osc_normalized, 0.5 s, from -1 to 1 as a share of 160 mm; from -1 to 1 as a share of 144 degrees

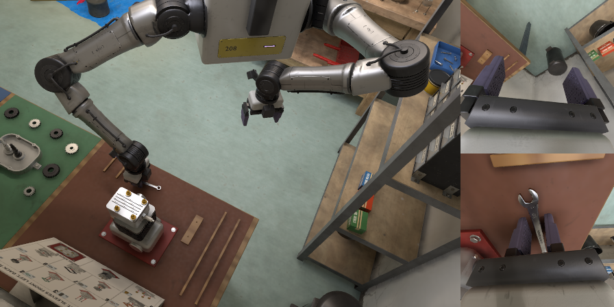R 250 -396 12, 0 0 -100, -85 53 0, 24. L 250 11 319, 0 0 -100, 0 100 0, 94. Base. Camera 877 -327 1164, -50 21 -84, 22 97 12

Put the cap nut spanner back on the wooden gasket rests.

[-0.001, 0.002, 0.160, 0.000, 0.000, 0.000, 0.49, 0.000, 0.000, 0.000, 0.000, 0.000, 0.000, -1.00, 0.000, 0.000, 0.000]
